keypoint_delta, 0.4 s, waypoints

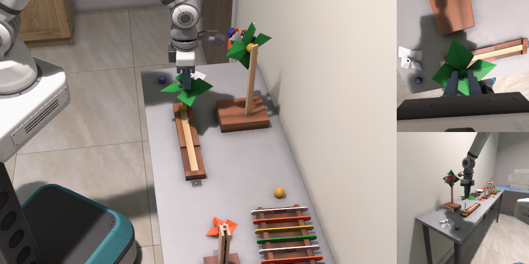R -28 884 1085, 1 100 0, 1 0 -100, 18. Base. Camera 1037, 0 70 71, 100 0 0

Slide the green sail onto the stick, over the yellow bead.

R488511533499500497499500506 B500500500
